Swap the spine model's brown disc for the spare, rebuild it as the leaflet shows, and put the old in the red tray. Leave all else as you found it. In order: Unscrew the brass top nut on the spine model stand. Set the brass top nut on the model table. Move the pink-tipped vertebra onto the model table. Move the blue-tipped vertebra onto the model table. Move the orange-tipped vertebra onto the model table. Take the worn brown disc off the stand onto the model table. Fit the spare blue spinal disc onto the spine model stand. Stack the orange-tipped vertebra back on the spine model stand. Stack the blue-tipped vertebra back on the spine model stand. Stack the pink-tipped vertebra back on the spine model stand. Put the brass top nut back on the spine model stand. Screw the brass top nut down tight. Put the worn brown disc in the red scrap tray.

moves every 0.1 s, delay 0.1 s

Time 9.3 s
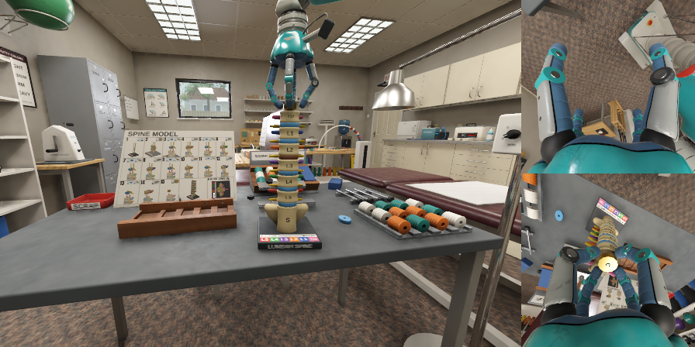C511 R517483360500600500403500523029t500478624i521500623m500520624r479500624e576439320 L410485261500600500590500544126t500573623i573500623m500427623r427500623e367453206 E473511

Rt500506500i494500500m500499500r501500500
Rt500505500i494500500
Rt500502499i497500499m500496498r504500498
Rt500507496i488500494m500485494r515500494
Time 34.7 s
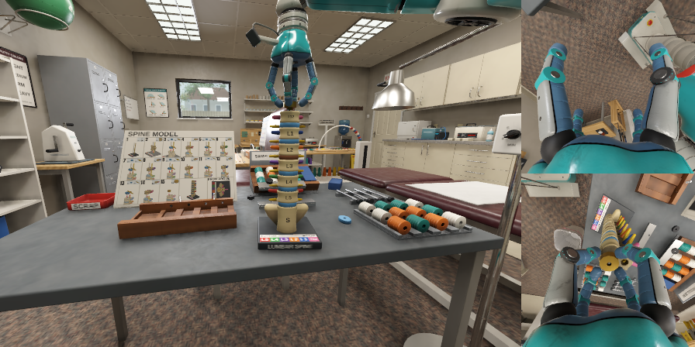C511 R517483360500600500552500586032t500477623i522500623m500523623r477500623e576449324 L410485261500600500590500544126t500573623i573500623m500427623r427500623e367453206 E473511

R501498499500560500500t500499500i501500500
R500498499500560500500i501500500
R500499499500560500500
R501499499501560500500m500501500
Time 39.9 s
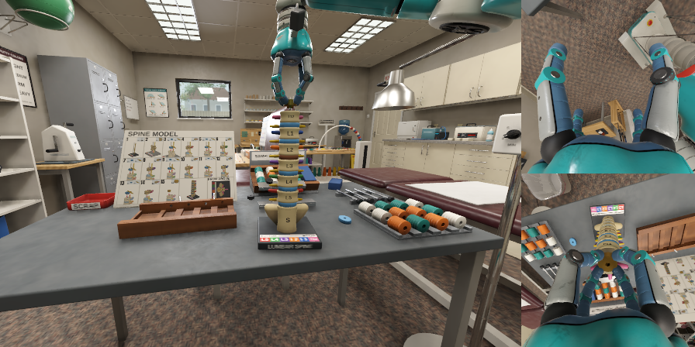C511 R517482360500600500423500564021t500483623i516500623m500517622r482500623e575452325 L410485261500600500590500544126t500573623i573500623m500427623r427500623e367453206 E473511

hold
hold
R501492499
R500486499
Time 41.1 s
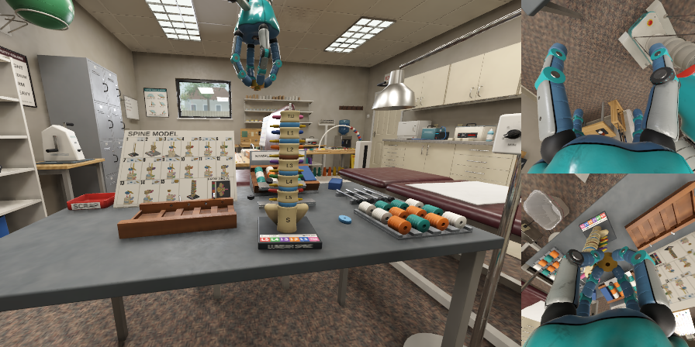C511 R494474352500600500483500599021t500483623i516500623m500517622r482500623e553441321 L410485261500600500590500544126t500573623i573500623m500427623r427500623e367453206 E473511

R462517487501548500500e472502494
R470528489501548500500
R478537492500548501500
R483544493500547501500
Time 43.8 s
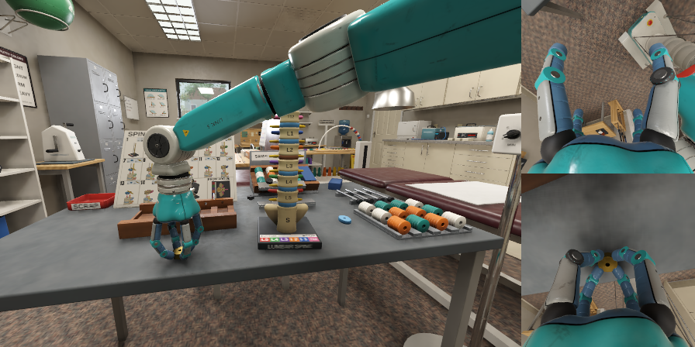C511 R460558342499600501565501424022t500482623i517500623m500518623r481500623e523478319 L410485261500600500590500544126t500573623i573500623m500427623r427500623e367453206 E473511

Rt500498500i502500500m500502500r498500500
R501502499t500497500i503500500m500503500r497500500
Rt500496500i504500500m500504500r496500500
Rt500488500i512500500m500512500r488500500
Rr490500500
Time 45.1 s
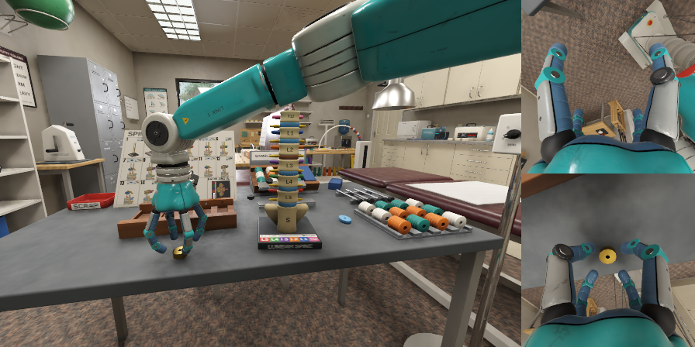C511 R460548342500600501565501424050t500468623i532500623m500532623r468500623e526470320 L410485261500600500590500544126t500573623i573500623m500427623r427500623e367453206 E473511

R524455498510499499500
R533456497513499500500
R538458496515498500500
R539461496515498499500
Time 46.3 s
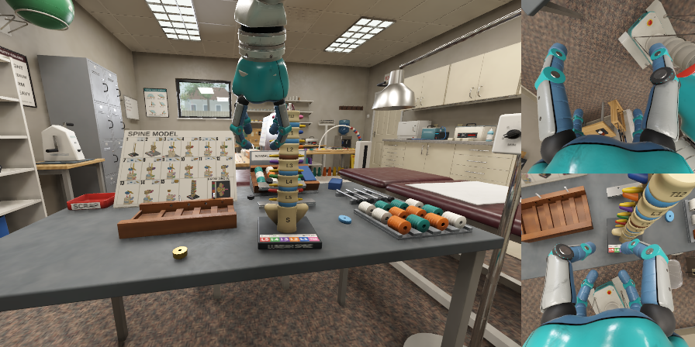C511 R505496339499580560570543443050t500468623i532500623m500532623r468500623e573424310 L410485261500600500590500544126t500573623i573500623m500427623r427500623e367453206 E473511

R533466501514499499500e536492484
R522478508509499499500e525499491
R511489514504500499500
R503496511
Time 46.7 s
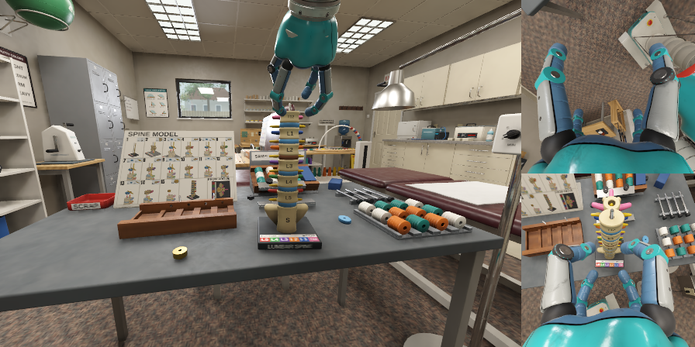C511 R517485341499569573571551453050t500468623i532500623m500532623r468500623e584422305 L410485261500600500590500544126t500573623i573500623m500427623r427500623e367453207 E473511

R501498504501500500500
hold
hold
R499499506t500496499i504500500m500504500r496500500
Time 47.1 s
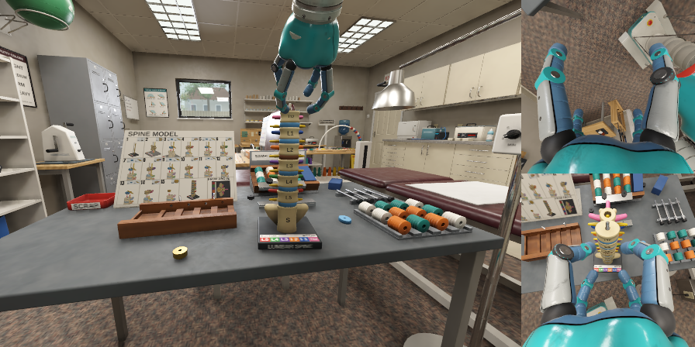C511 R517484343499568573571552453050t500468623i532500623m500532623r468500623e585422305 L410485261500600500590500544126t500573623i573500623m500427623r427500623e367453206 E473511

R498499515t500488499i513500500m500512500r487500500
R499499524t500487500i513500500m500513500r487500500
R500498530499501500500
R500499530
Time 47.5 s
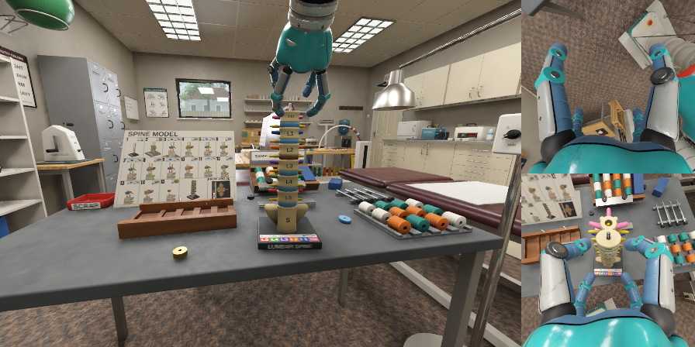C511 R517484353500569573571551452074t500456623i543500623m500543623r457500623e585425308 L410485261500600500590500544126t500573623i573500623m500427623r427500623e367453206 E473511

R499499526t500499500
R499498519e498502503
R500498513e498500501
R501498507
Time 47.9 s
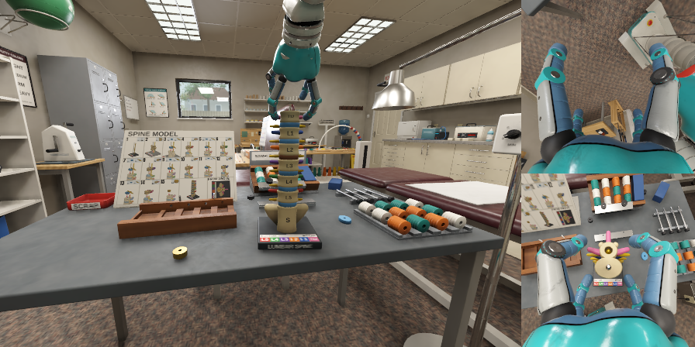C511 R516484362500569573571551452077t500455623i545500623m500545623r455500623e584427309 L410485261500600500590500544126t500573623i573500623m500427623r427500623e367453206 E473511

R501499502
hold
hold
R500500499t500504500i496500500m500496500r504500500
R500502500t500512500i488500500m500488500r512500500
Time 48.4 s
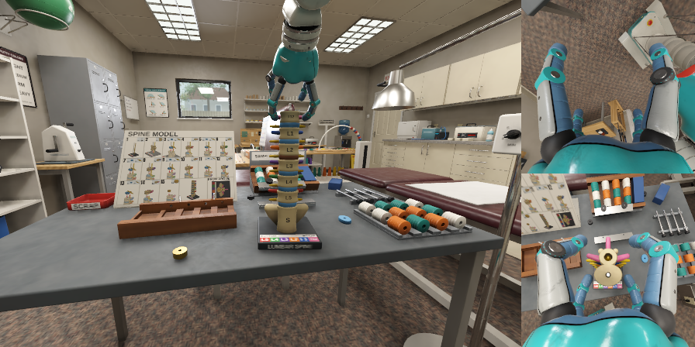C511 R517484363500569573571551452077t500455623i545500623m500545623r455500623e584427309 L410485261500600500590500544126t500573623i573500623m500427623r427500623e367453206 E473511

R500502500500499500500t500512500i488500500r512500500
Rt500512500i488500500m500488500r512500500
Rt500511500i489500500m500501500r499500500
R501498500t500501499i497500499m500495499r505500499
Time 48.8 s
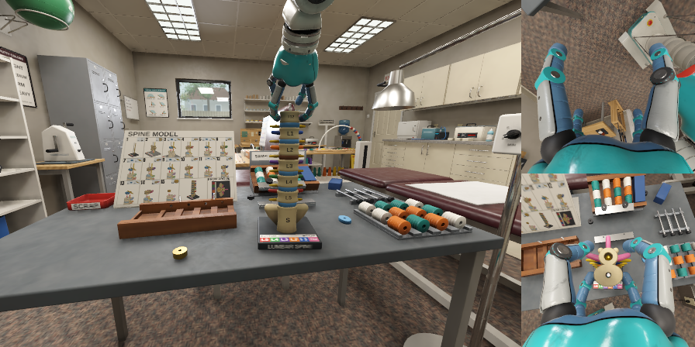C511 R516486363499569573571551452054t500471623i531500623m500538624r463500624e584427310 L410485261500600500590500544126t500573623i573500623m500427623r427500623e367453206 E473511

Rt500502498i495500498m500489497r511500497
R501498500501500500500t500504497i492500496m500484496r517500496
R500492499503500500500r516500496
R500484499505500500500t500503499i495500498
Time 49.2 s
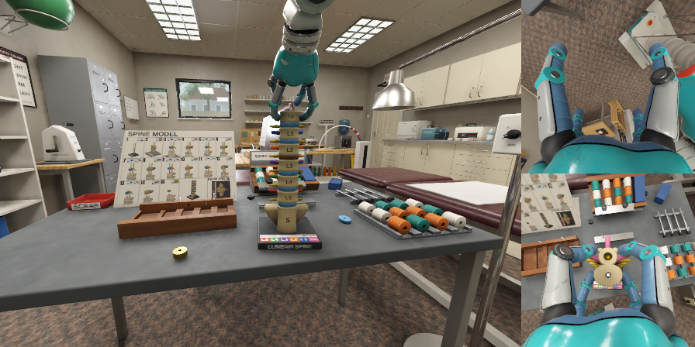C511 R517485363499568573572551453049t500474621i524500620m500536623r464500623e584427309 L410485261500600500590500544126t500573623i573500623m500427623r427500623e367453206 E473511

R501478499
R501475500
R500475500
R497476499
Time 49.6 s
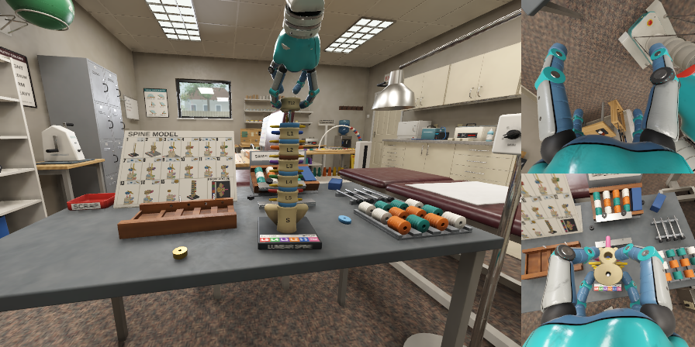C511 R517476363499565576572553455047t500476620i521500619m500536623r464500623e585425307 L410485261500600500590500544126t500573623i573500623m500427623r427500623e367453206 E473511

R483482495e484490496
R467489490e467488499
R455495486e457490501
R450499485e451493501
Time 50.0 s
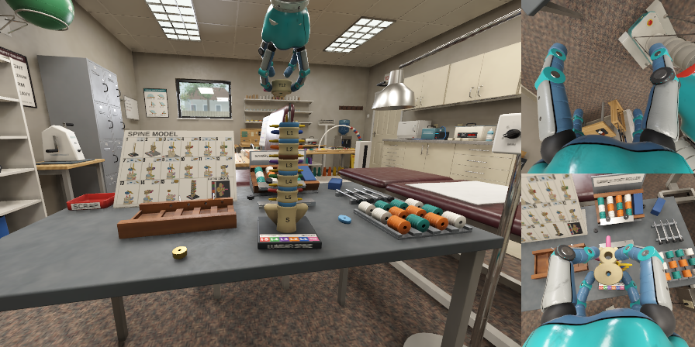C511 R504470360499565576572553455047t500476620i521500619m500536623r464500623e574420306 L410484261500600500590500544126t500573623i573500623m500427623r427500623e367453206 E473511

R449503485500499501500e451497501
R450507485500496501500e456501500
R453515485500492500500e462505502
R457523486500488500500e469509504
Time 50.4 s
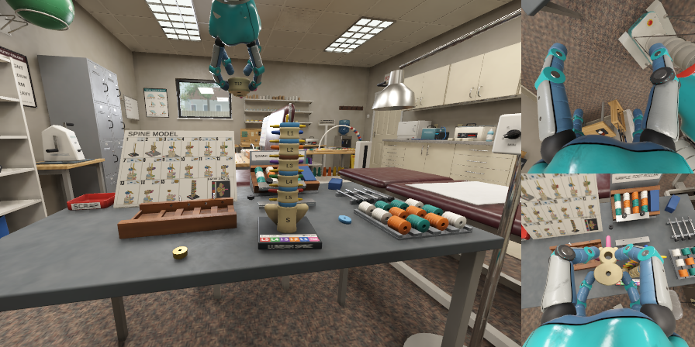C511 R485472355496565575573553457047t500476620i521500619m500536623r464500623e554420307 L410484261500600500590500544126t500573623i573500623m500427623r427500623e367452206 E473511

R459529487500485500500
R462532487500483500500
R463533488500482501500
R464533488500483501500
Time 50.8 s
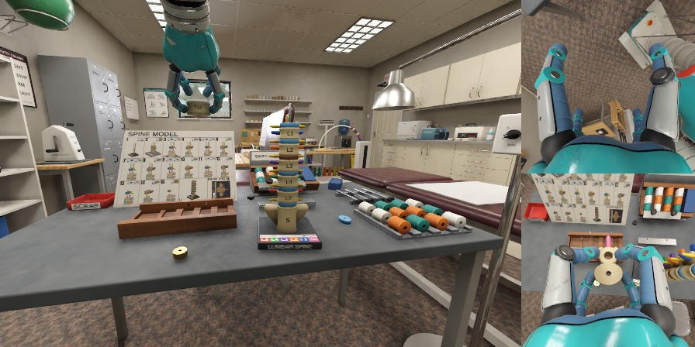C511 R464488349477566572582553477047t500476620i521500619m500536623r464500623e544427310 L410485261500600500590500544126t500573623i573500623m500427623r427500623e367453206 E473511

R463533487500483500500
R462533487500482500500e477521505
R462533488500482500500
R463533489500483501500
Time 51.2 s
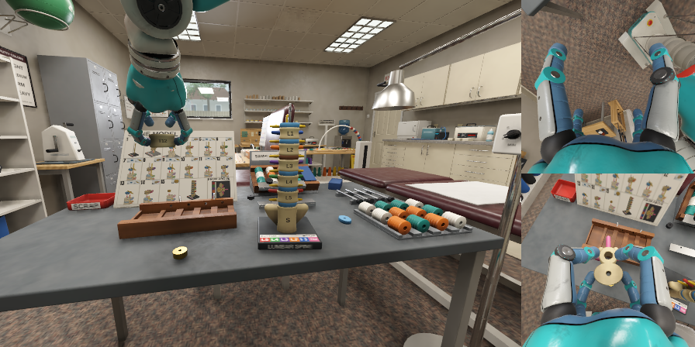C511 R447503344460566564585553499047t500476620i521500619m500536623r464500623e533437313 L410485261500600500590500544126t500573623i573500623m500427623r427500623e367453206 E473511

R463533488500483501500
R463533488500483500500
R463533488500482500500e477530500
R463532488500482500500e478529497
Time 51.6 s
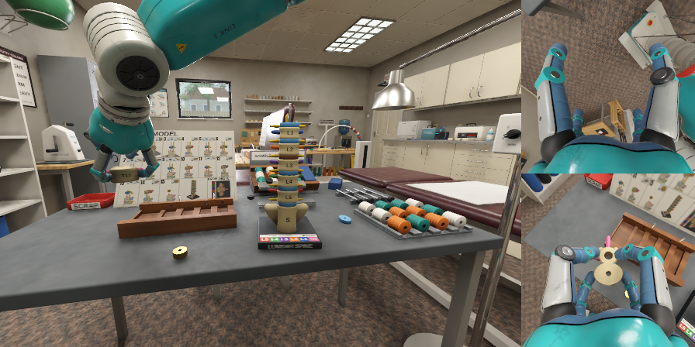C511 R430518340445566551582553521047t500476620i521500619m500536623r464500623e523450314 L410485261500600500590500544126t500573623i573500623m500427623r427500623e367453206 E473511

R464533488500483501500e478531495
R466534489499484501500e476534493
R473536492500488500500e479536493
R481538494500492500500e484537493
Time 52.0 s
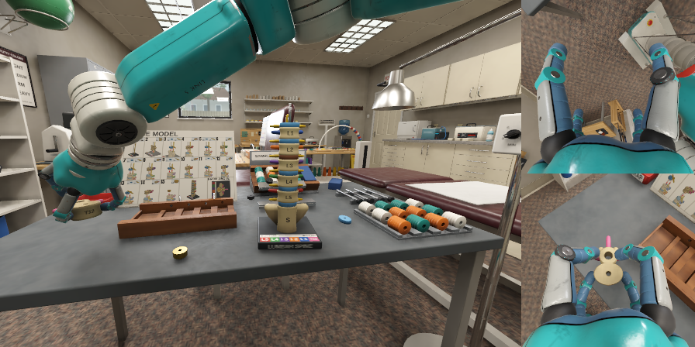C511 R416532336435566538576553537047t500476620i521500619m500536623r464500623e513464311 L410485261500600500590500544126t500573623i573500623m500427623r427500623e367453206 E473511

R490539496500495500500e489536495
R497536499500498501500e495531497
R500528499e497525498
R501519499
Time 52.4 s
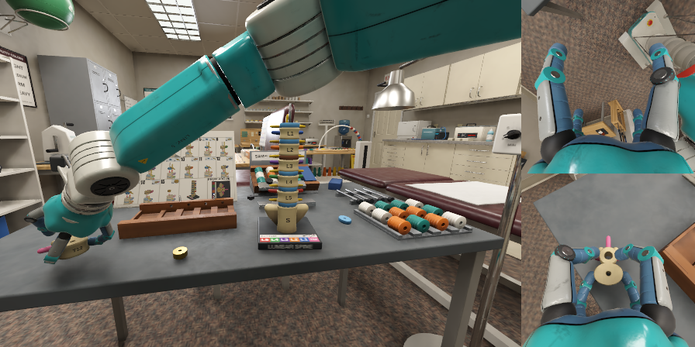C511 R412550334433566534573553542047t500476620i521500619m500536623r464500623e510478309 L410485261500600500590500544126t500573623i573500623m500427623r427500623e367453206 E473511

R501512499
R500507499
R500502500
Rm500486497
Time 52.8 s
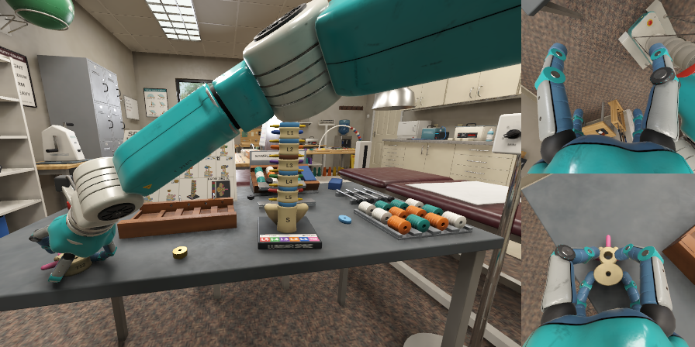C511 R412554334433566534573554542047t500476620i521500619m500536622r464500623e509481309 L410484261500600500590500544126t500573623i573500623m500427623r427500623e367453206 E473511

hold
hold
hold
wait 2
Rt500499500i501500501m500487497r513500497
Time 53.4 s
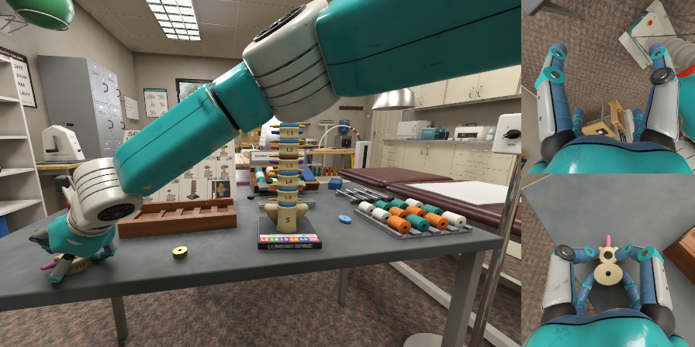C511 R412554335433566534573554542047t500476620i521500619m500536622r464500623e509481309 L410485261500600500590500544126t500573623i573500623m500427623r427500623e367453206 E473511

Rt500493502i509500503m500494499r506500499
Rt500484502i519500503m500504500r496500500
Rt500481502i522500503m500509501r491500500
Rm500510500r490500500
Rm500508500r492500500
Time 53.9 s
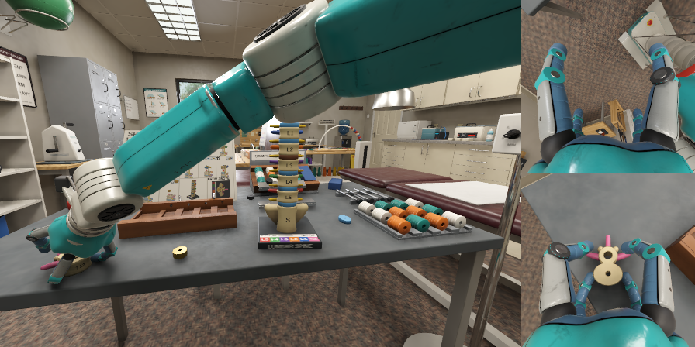C511 R412554335433566534573554542067t500459623i539500623m500539623r460500623e509481309 L410485261500600500590500544126t500573623i573500623m500427623r427500623e367453206 E473511

Rm500508500r493500500
Rm500508500r493500500
R501497499m500508501r493500501
R501489499m500508501r493500501
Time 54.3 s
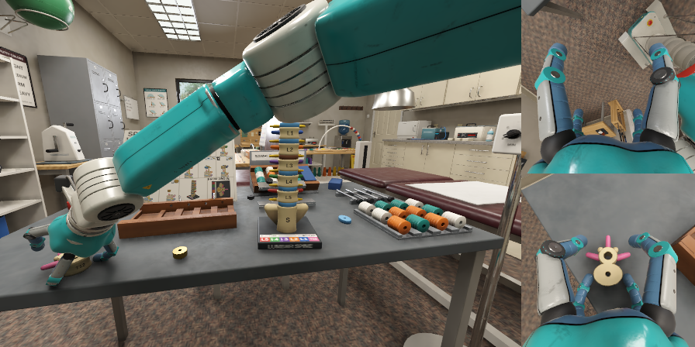C511 R412553334433566534573554542077t500455623i545500623m500545623r454500623e510481309 L410485261500600500590500544126t500573623i573500623m500427623r427500623e367453206 E473511

R501479500m500507501r494500500
R500469500m500501500r500500499
R504463500500501500500m500497500r503500500
R513458500500504500500m500496500e511462507
